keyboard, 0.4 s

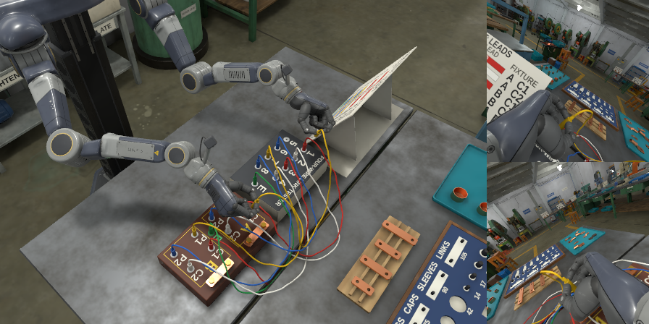R 36 855 544, 89 46 7, 8 1 -100, 0, tips 19 36 105, 20 57 107, 7 45 62, -10 44 55, -22 43 50. L 209 832 756, 8 45 -89, -100 0 -9, 0, tips 19 -36 106, 19 -57 107, 7 -45 62, -10 -43 55, -22 -42 50. Base. Camera 1058, 0 78 62, 100 1 0

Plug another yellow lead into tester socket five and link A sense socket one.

R> a40 f55 w82 x1 thumb 0 2 -1 index 0 -1 -1 middle 0 0 1 little 0 0 1 L> a50 f52 w72 i1 x1 thumb 1 -5 -4 index 1 5 -4
